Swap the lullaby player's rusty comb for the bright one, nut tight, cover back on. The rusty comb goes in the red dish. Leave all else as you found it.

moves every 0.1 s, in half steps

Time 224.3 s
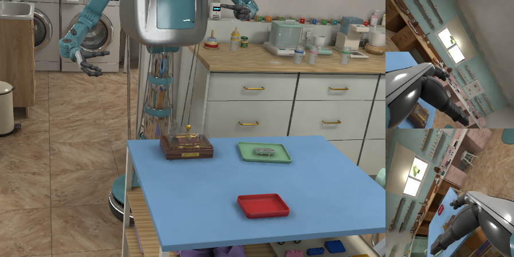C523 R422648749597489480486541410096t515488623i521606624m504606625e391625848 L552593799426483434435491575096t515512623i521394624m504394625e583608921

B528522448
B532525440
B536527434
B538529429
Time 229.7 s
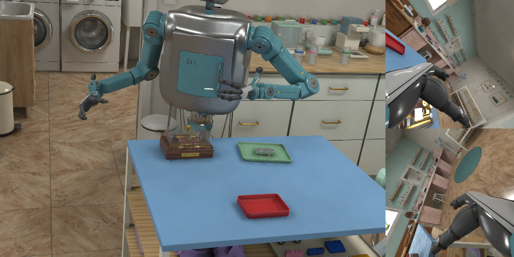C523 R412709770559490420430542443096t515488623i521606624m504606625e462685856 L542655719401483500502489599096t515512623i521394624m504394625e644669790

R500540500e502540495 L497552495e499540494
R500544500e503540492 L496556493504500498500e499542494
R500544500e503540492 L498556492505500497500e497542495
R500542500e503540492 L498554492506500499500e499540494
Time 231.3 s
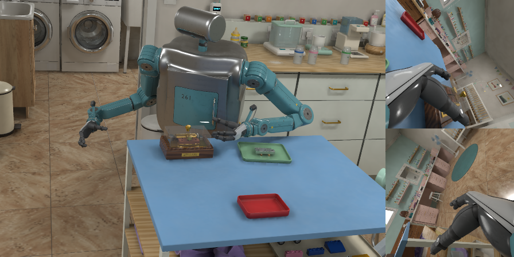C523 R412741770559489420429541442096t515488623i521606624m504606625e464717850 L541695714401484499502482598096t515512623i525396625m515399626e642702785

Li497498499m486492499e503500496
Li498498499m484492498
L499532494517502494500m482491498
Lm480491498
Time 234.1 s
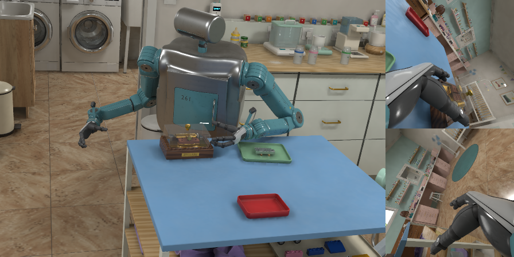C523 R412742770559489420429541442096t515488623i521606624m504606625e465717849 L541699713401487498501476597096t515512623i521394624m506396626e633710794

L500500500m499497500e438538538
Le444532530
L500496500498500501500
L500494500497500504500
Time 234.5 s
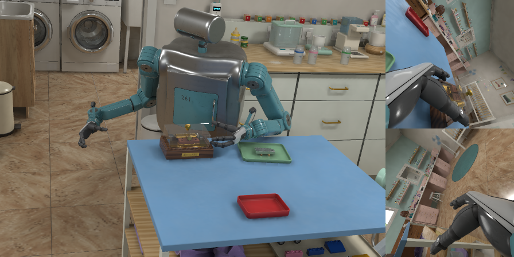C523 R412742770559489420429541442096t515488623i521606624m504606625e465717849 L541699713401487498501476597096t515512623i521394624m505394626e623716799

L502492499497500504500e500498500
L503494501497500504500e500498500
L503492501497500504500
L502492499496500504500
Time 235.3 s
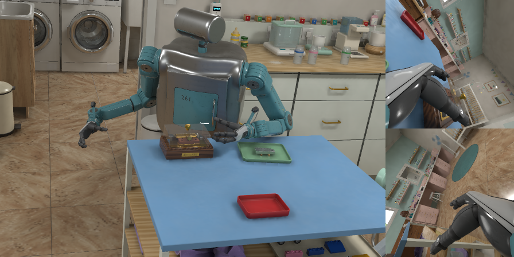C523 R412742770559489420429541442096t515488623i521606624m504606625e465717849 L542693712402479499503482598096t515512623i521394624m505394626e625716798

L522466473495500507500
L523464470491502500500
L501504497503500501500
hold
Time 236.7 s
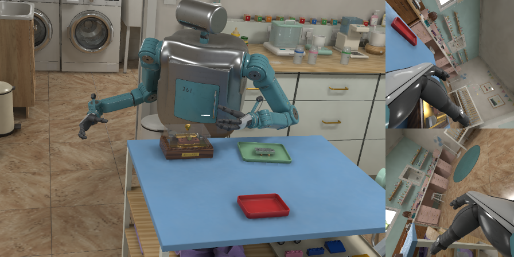C523 R412730770559489420429540442096t515488623i521606624m504606625e465710850 L544678710403476500504484599096t515512623i521394624m505394626e629707794

R500458500e500464504 L500458500e507460496
R500462500e499464503 L500462500e504460498
R500460500e499464503 L500460500e505460497
R500458500e500464504 L500458500e504460496
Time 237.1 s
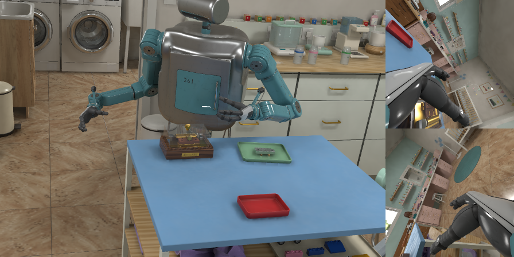C523 R412721770559489420429540442096t515488623i521606624m504606625e465703851 L544669711403476500504484599096t515512623i521394624m505394626e630698793

R500460500e498464505 L499460498e504460496
R500462500e499464503 L499462498e504460496
R500464500e499464503 L500466500e505458497
R500472500e499466498 L500474500502500499500e506458499
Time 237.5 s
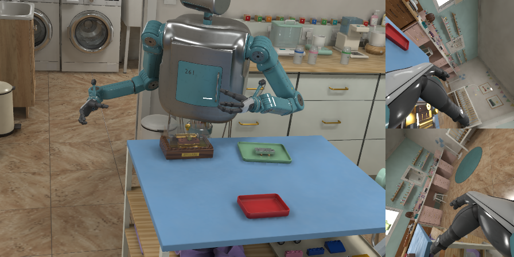C523 R412713770559489420429540442096t515488623i521606624m504606625e465695852 L544661710403476500504484599096t515512623i521394624m505394626e631689792

R498486501502500499500e499476498 L499486498e506468499
hold
L501502497
hold
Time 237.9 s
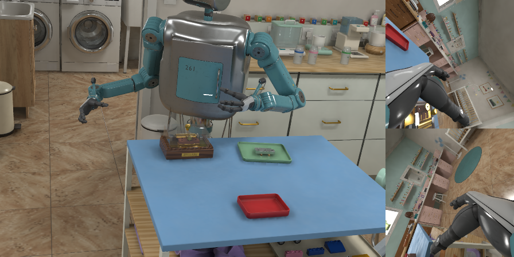C523 R412712770559489420429541442096t515488623i521606624m504606625e465692851 L544661710403477500504483599096t515512623i521394624m505394626e632685792

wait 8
Li501500500
Li502500500m501500500
hold
Li502499500m502500500
hold
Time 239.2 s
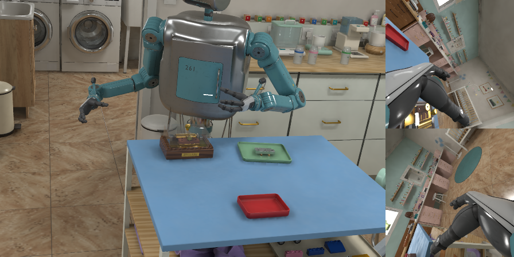C523 R412712770559489420429541442096t515488623i521606624m504606625e465692852 L544660710403477500504483599096t515512623i523395625m506394626e632685792

hold
hold
hold
L492496497495506489500t500495501i500508501m500506499
L484492495489512479500t500489501i500513501m500511499
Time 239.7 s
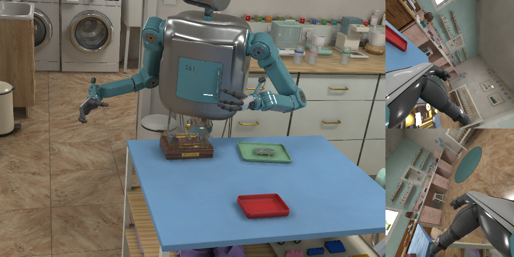C523 R412712770559489420429541442096t515488623i521606624m504606625e465692852 L543660710402482503506486599095t515509624i524400625m507397625e633685790

L477486489485518465500t500488501i500513500m500512500
L470482486479522454500t500487500i500511499m500513500
L465480484477526449500t500488500i500512500m500513500
L461480484475528445500t500488500i500513500m500512500
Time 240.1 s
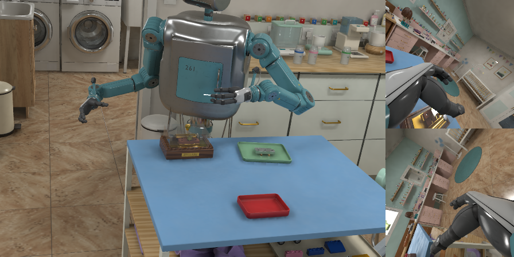C523 R412712770559489420429541442096t515488623i521606624m504606625e465692851 L536658708403516520520497598062t515493624i524417625m507414625e637680771

L459478485474528444500t500488500i500507500m500512500
L459478485474528444500t500490500i500505500m500505500
R500500500 L459478485474528444500t500497500i500504500m500505500
L457478486473528446500t500497500m500503500
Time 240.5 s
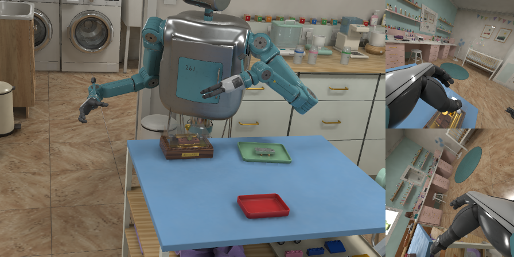C523 R412712770559489420429541442096t515488623i521606624m504606625e465692851 L528655705425558531540503592044t515483624i524424625m507423625e632668744

L461480488475526450500t500497500
L464482491478522455500t501484497i499507499m499508498
L472486494482518464500t500497500i500501500m500501500
L478490496487514473500t500504501i500498501
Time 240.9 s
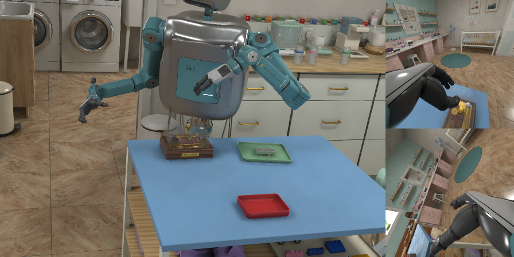C523 R412712770559489420429541442096t515488623i521606624m504606625e465692852 L522653703451581531554501584032t516475624i523428625m506428624e618658726

L485494496491508482500
L489494496494506487500
Lt500501500
L497498499
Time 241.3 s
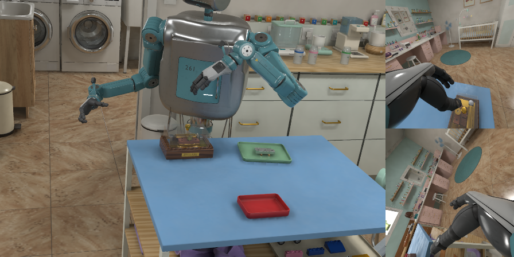C523 R412712770559489420429541442096t515488623i521606624m504606625e465692852 L521653702458586529557500582040t515481625i524425626m507426625e613654721

L500502500500500500500
hold
L500500500
hold
R500504500 L500504500
R500516500e501514497 L500516500e494520496
R500530500e503528496 L499532498e494540492
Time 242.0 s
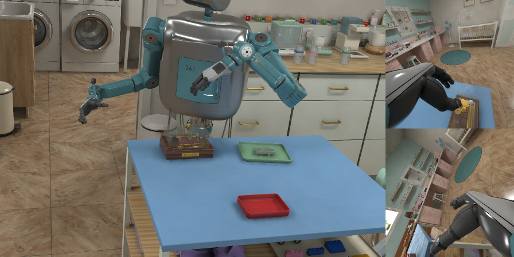C523 R412713770559489420429541442096t515488623i521606624m504606625e465693851 L521654702459586529557500582040t515481625i524425626m507426625e613656722

R499542498502500499500e504538494 L498544496502500499500e495550489
R499552498e502540490 L499552498e498552492
R500552500e502540490 L500552500e501552493
R500544500e501538493 L500546500e500548491
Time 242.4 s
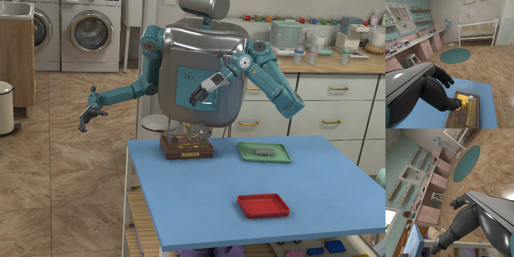C523 R412724770559489420430542442096t515488623i521606624m504606625e465701849 L520665702459586530557499582040t515481625i524425626m507426625e612667720

R500540500e502536495 L500540500e498544487
R500540500e502536495 L500538500e498544487
R500540500e503538492 L500540500e498546487
R500540500e503538492 L500540500e498546487
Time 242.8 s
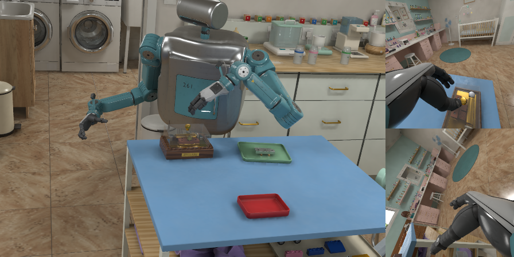C523 R412733770559490420429542443096t515488623i521606624m504606625e466709848 L520674702459586530557499582040t515481625i524425626m507426625e612677717

R502538499e504536494 L500538500e500544487
R500538500e502536495 L500536500e500542487
R500534500e504536494 L501534502e498540483
R500524500e504532496 L501524502e496534482
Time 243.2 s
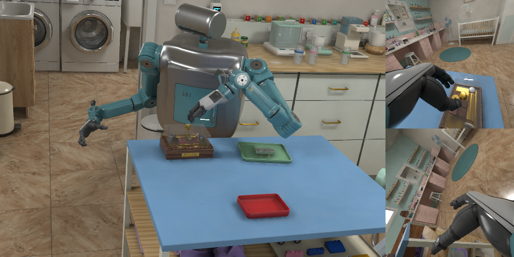C523 R412741770559490420430542442096t515488623i521606624m504606625e466717846 L520682702459586530557499582040t515481625i524425626m507426625e612686714

R500510500498500501500e504518498 L501508502e496516488
L499498503498500501500
hold
hold
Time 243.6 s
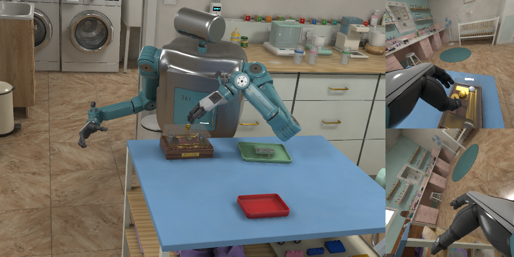C523 R412742770559489420429541442096t515488623i521606624m504606625e466719846 L520682702458586529557500582040t515481625i524425626m507426625e611688713

hold
hold
hold
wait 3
L495510503502502499500t500497499i500504499m500502500
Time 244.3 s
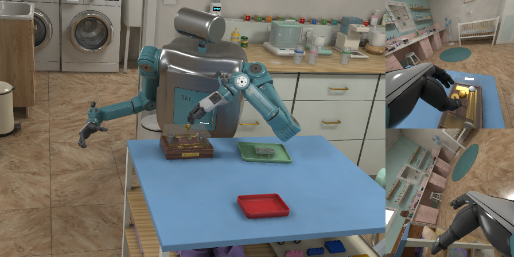C523 R412742770559489420429541442096t515488623i521606624m504606625e466719846 L520683702458586529557500582040t515481625i524425626m507426625e611688713

L489520505503502501500t500495499m500501500
L484528508503502501500t501484496i499508498m500506498
L482532509503502501500t500499500i500501500m500501500
L484528508503502501500t500489498i500505499m500506499
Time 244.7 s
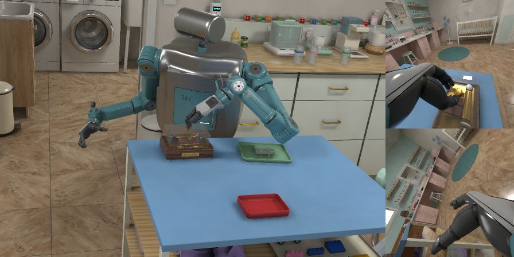C523 R412742770559489420429541442096t515488623i521606624m504606625e466719846 L517688704459586531559498581025t516471623i523432624m507430624e610691714

L487520506t499506502i501498501m500499501
L491514504m500499501
L493510504502500499500
L496506502
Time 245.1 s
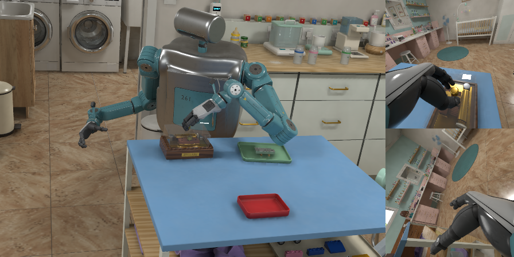C523 R412742770559489420429541442096t515488623i521606624m504606625e466719846 L515691705459585533559498581031t515476624i524430625m507430625e609693715

hold
Lt500501500
hold
Lt500496500i500503500m500503500
Lt500495500i500505500m500505500
Lt500495500i500505500m500505500
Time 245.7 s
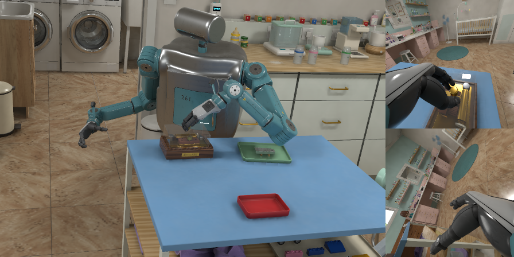C523 R412742770559489420429541442096t515488623i521606624m504606625e466719846 L515692705459585533559497581027t515474624i524432625m507432625e609693715

Lt500495500i500505500m500505500
Lt500496500i500505500m500505500
Lt500496500i500505500m500505500
Lt500496500i499500500m500505500
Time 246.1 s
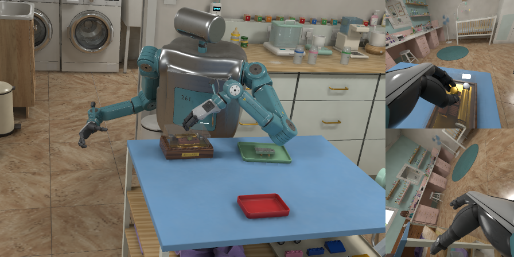C523 R412742770559489420429541442096t515488623i521606624m504606625e466719846 L515692705459585533559497581016t515469625i524437626m507438626e609693715

Lt500499500i499502500m500501500
Lt500495499i499504499m500502499
Lt501491497i499507498m499504498
L500500500
L500496500t501491497i499507498m500505498
L500490500
L500480500
